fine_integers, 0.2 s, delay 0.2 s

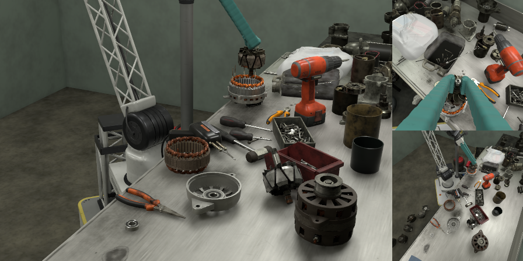R 273 317 237, 10 55 -83, 98 -18 0, 16. Camera 1947 -485 715, -86 31 -41, 34 94 0
27326,31673,23747,-20691,-17250,-6331,1558

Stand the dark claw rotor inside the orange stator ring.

26047,31240,23461,-20606,-17236,-6309,31
